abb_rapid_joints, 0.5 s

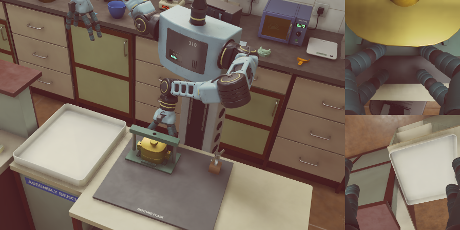R joints 2 133 24 104 -41 98 117, 366 -311 377, 0 0 -100, 0 100 0, 112, tips 19 -66 131, 19 66 131, -19 66 131, -19 -66 131. L joints 103 25 -120 132 -119 78 39, 370 86 44, 40 12 -91, 28 -96 0, 36, tips 18 26 131, 19 -27 132, -19 -25 131, -19 25 131. Torso joints 699. Base. Camera 1216 701 1036, -64 -43 -63, -60 80 7
T_ROB_R: MoveAbsJ [1.9,133.4,23.6,104.2,-41.2,98.1,116.7], vmax, fine, tool0;
T_ROB_R: g_MoveTo 111.7;
T_ROB_R: Set_thumb [18.6,-65.9,131.2];
T_ROB_R: Set_index [18.6,65.7,131.2];
T_ROB_R: Set_middle [-18.6,65.7,131.2];
T_ROB_R: Set_ring [-18.6,-65.7,131.2];
T_ROB_L: MoveAbsJ [103.4,24.7,-120.5,131.8,-118.7,78.2,39.0], vmax, fine, tool0;
T_ROB_L: g_MoveTo 36.4;
T_ROB_L: Set_thumb [18.1,26.1,131.0];
T_ROB_L: Set_index [18.6,-26.5,131.7];
T_ROB_L: Set_middle [-18.6,-25.4,131.0];
T_ROB_L: Set_ring [-18.6,25.4,130.9];
Set_torso [699.0];
Set_base [0.0,0.0,0.0];

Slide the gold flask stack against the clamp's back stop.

T_ROB_R: MoveAbsJ [1.7,133.4,23.6,104.1,-41.2,98.0,116.7], vmax, fine, tool0;
T_ROB_L: MoveAbsJ [103.8,25.2,-120.0,132.5,-118.0,78.2,38.7], vmax, fine, tool0;
T_ROB_L: g_MoveTo 34.4;
T_ROB_L: Set_thumb [18.7,25.0,131.0];
T_ROB_L: Set_index [18.6,-25.5,130.7];
T_ROB_L: Set_middle [-18.6,-25.1,130.9];
T_ROB_L: Set_ring [-18.6,25.1,130.8];
